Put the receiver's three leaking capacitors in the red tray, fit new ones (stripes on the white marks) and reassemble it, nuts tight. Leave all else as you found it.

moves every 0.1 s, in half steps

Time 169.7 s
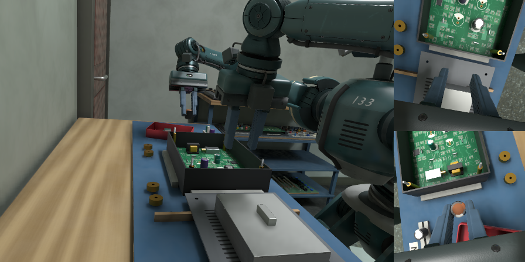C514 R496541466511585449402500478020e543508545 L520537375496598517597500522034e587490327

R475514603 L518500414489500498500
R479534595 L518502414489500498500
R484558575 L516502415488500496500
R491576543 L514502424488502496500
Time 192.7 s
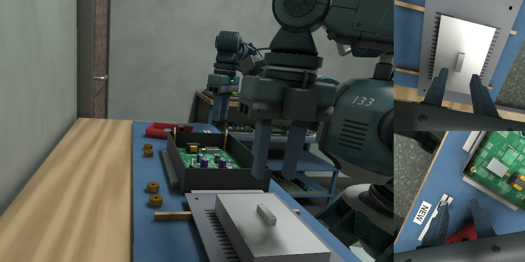C514 R519543467500600499437499422033e542495536 L527537345500600500598500522034e597493320

R501520578502592499500
R500528556503592500500
R502532530503586500500
R500522510500554500500
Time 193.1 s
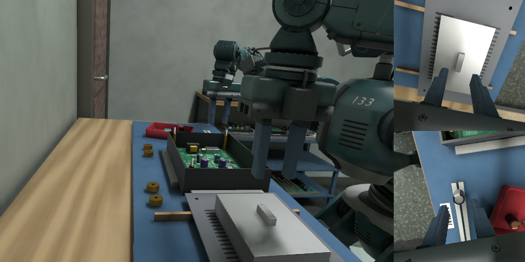C514 R520549477500600500403500475033e548498546 L527537345500600500598500522034e597493320

R500508503500520500500
hold
hold
R500512500
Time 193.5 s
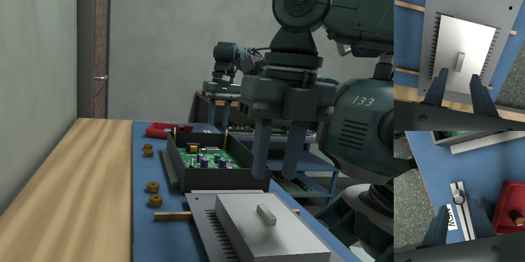C514 R520549478500600500402500478033e548499547 L527537345500600499598500522034e597493320

R501526502
R501538502e500508503
R503544500
R500536500
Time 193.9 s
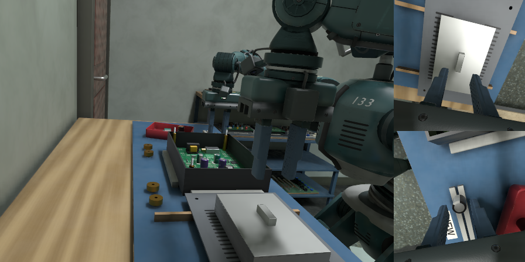C514 R520558478500600500402500478033e548501547 L527537345500600499598500522034e597493320

R500526500
R500512500
hold
R500500500
hold
R500500500500500500467
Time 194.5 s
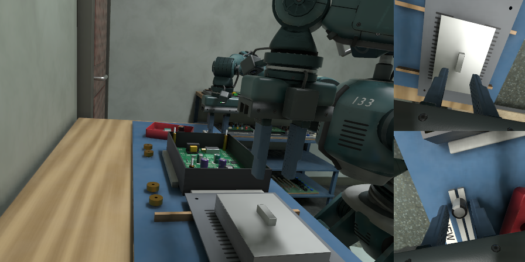C514 R520560478500600500402500478033e547502547 L527537345500600499598500522034e597493320

hold
hold
hold
hold
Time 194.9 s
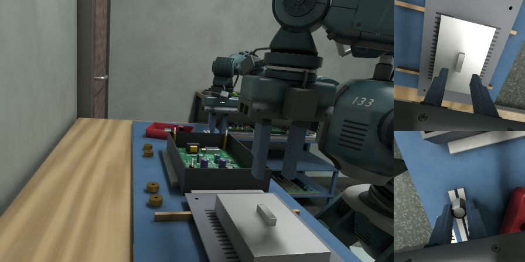C514 R520560478500600500402500478020e547502547 L527537345500600499598500522034e597493320

hold
R500498500500498500500
R500480500500486500500
R499458496500468500500
R497424482498440501500
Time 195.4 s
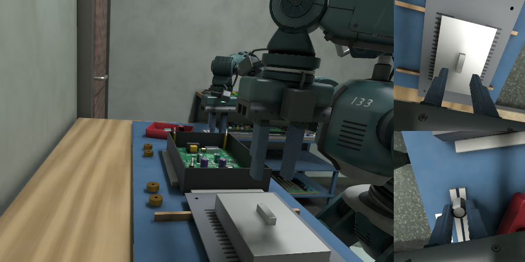C514 R520558478501600501407501464021e547502547 L526537345500600499598500522034e597493320

R495394462497418502500
R491402428497408502500e474454442
R486428394493404505500e461458420
R483452372489404505500e455472409
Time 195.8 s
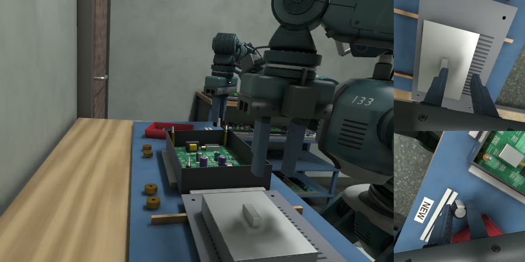C514 R518542463501600502449502414022e541495536 L527537345500600499598500522034e597493320

R488488386496406501500
R485502396496408501500
R486502394497410500500
R488502393498410501500
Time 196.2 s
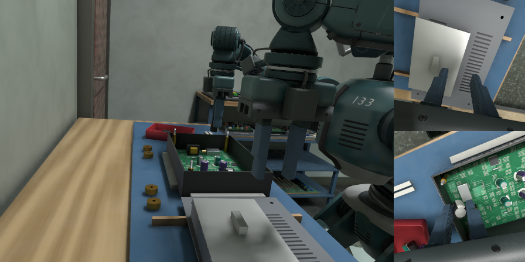C514 R515542440501600501515500401021e532495515 L527537345500600499598500522034e597493320

R488502396498410501500
R489502395497408500500
R488502396500410500500
R488506396498412501500
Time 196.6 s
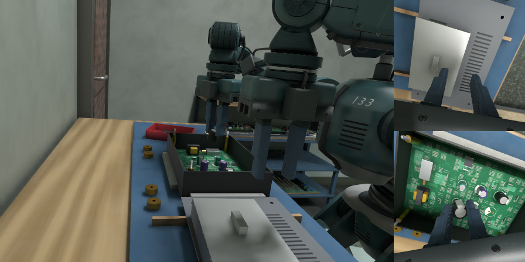C514 R512542417500600500574500432021e528498492 L527537345500600499598500522034e597493320

R487512399498410501500
R490534414498408501500
R493554434500414500500
R496556466500444500500
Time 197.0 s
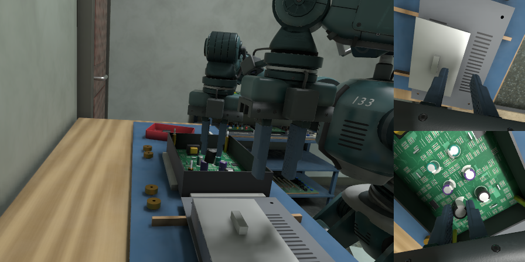C514 R511550401501600501599499489021e529505473 L527537345500600499598500522034e597493320

R497546490498474501500
R500528500
hold
hold
hold
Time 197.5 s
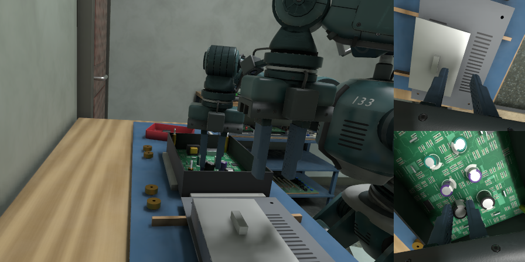C514 R510555400500600500600500495021e528509473 L527537345500600499598500522034e597493320

R499498498505486497500
R499496496507474493500
R501496494507470493500
R499496496507470493500
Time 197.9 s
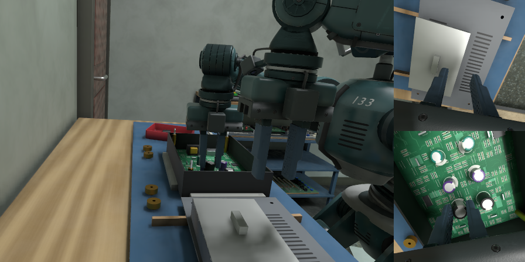C514 R510555400504600504599496511021e530509469 L527537345500600499598500522034e597493320

R499498496506468491500
R499498496506470491500
R498500497506470491500
R498500494506470491500
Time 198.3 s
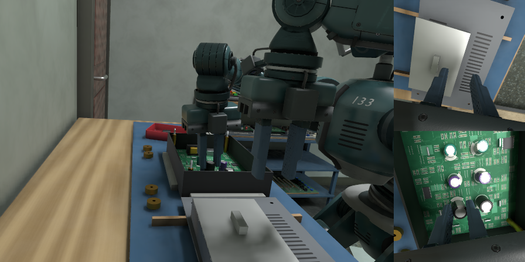C514 R510554399509599510594488533021e532510462 L527537345500600499598500522034e597493320

R498500494504470492500
R499502496503472490500
R499502498503482493500
hold
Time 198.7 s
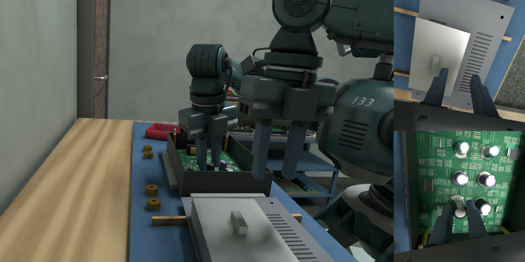C514 R510555398513598515585481550021e535512456 L527537345500600499598500522034e597493320

hold
R500502500
R498504501
R500508503
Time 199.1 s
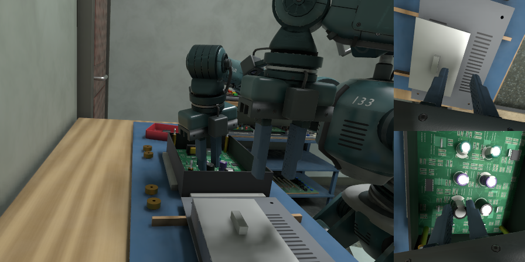C514 R510555398513598515584481550021e535512456 L527537345500600499598500522034e597493320

R501508502
R500508500
R499506498
R500504500
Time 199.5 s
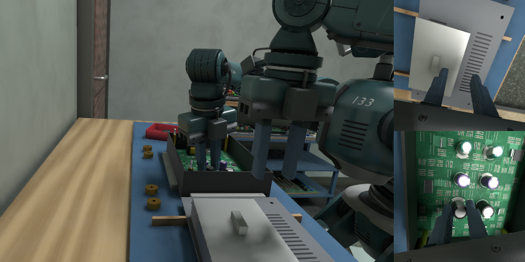C514 R510557398513598515584481550021e535513457 L527537345500600499598500522034e597493320

hold
hold
R500506500
R500510500
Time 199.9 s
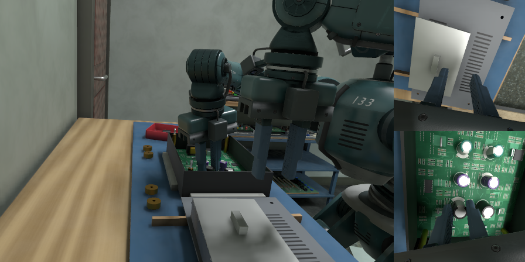C514 R510557398513598515584481550021e535513457 L527537345500600499598500522034e597493320

R500514500
R501514502
R501518502
R501522502
